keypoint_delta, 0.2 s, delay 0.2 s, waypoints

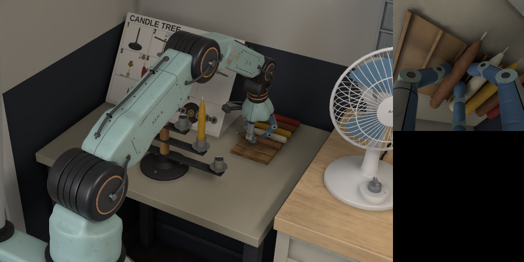R 204 1016 1517, 7 99 13, 46 -15 87, 25, tips 0 -20 146, 18 12 145, -17 12 145. Base. Camera 1039, 1 55 83, 100 -2 0

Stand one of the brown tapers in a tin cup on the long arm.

R500480500508498515492502485t500510496i494492497m506492497 B501500500
